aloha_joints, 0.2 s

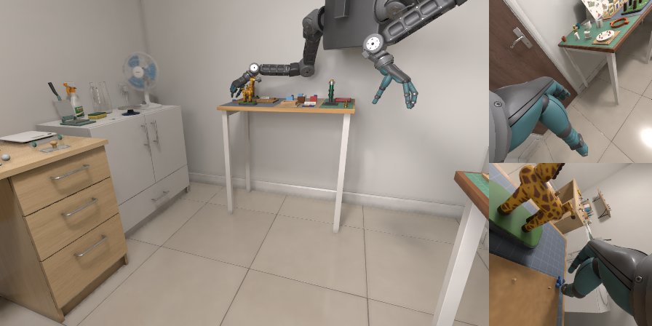R joints -33 29 47 99 64 -47 -67, 331 -684 868, 22 -43 -87, 96 28 10, 15, tips 15 25 125, 15 68 126, 6 44 74, -10 40 66. L joints -46 104 7 140 -124 90 -6, 272 410 917, 7 -4 -100, 27 -96 6, 96, tips 15 12 123, 21 -106 124, 4 -106 125, -13 -107 122. Torso joints 406. Base. Camera 1229 984 1063, -47 -81 -34, -86 51 -3
[-0.799, 1.823, 0.124, 2.441, -2.164, 1.578, -0.109, 1.00, 0.015, 0.012, 0.123, 0.021, -0.106, 0.124, 0.004, -0.106, 0.125, -0.013, -0.107, 0.122, -0.569, 0.514, 0.825, 1.726, 1.120, -0.812, -1.162, 0.16, 0.015, 0.025, 0.125, 0.015, 0.068, 0.126, 0.006, 0.044, 0.074, -0.010, 0.040, 0.066, 0.406, 0.000, 0.000, 0.000]

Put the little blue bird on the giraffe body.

[-0.797, 1.822, 0.123, 2.442, -2.164, 1.578, -0.110, 1.00, 0.015, 0.012, 0.123, 0.021, -0.106, 0.124, 0.004, -0.106, 0.125, -0.013, -0.107, 0.122, -0.619, 0.538, 0.818, 1.718, 1.240, -0.783, -1.431, 0.16, 0.015, 0.025, 0.125, 0.015, 0.068, 0.126, 0.006, 0.044, 0.074, -0.010, 0.040, 0.065, 0.406, 0.000, 0.000, 0.000]
